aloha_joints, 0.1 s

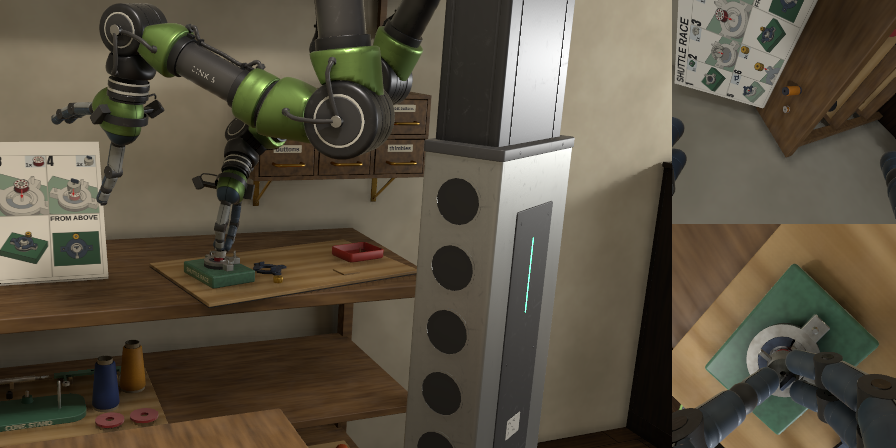R joints -4 20 52 44 -91 53, 530 -87 83, 5 17 -98, 53 -84 -12, 5, tips 0 -12 145, 12 10 147, -12 11 147. L joints 18 -17 130 3 -104 -17, 451 300 310, 77 0 -64, -64 0 -77, 126, tips 0 75 145, 12 -74 147, -12 -74 147. Torso joints 815. Base. Camera -605 1053 512, 58 -78 -23, -80 -60 5
[0.316, -0.296, 2.275, 0.057, -1.811, -0.298, 1.00, 0.000, 0.075, 0.145, 0.012, -0.074, 0.147, -0.012, -0.074, 0.147, -0.076, 0.345, 0.911, 0.767, -1.596, 0.925, 0.04, 0.000, -0.012, 0.145, 0.012, 0.010, 0.147, -0.012, 0.011, 0.147, 0.815, 0.000, 0.000, 0.000]

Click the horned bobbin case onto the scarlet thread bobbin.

[0.316, -0.297, 2.275, 0.057, -1.811, -0.298, 1.00, 0.000, 0.075, 0.145, 0.012, -0.074, 0.147, -0.012, -0.074, 0.147, -0.093, 0.354, 0.903, 0.748, -1.586, 0.948, 0.00, 0.000, -0.003, 0.141, 0.012, 0.001, 0.143, -0.012, 0.002, 0.144, 0.815, 0.000, 0.000, 0.000]
